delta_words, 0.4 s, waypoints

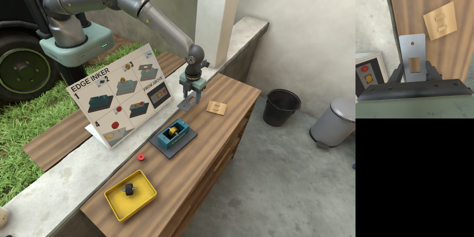R 65 638 686, 0 100 0, 79 0 -61, 57. Base. Camera 732, 0 75 66, 100 0 0

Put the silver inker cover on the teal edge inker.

R left 58 up 15 near 118 cw 5 close 10 B500500500
